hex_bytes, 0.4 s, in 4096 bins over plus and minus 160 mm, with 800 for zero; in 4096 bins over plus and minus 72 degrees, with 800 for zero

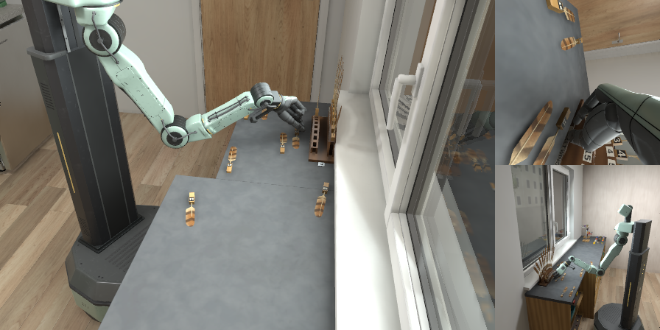R 218 847 1489, 69 72 -11, 15 0 99, 4, tips 19 39 149, 21 73 151, 8 52 90, -13 49 80. Base. Camera 1643, 0 57 82, 100 -1 0

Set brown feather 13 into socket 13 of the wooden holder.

7FD7E779F817821839EC380B7C9800801834800800800800800800800800800800
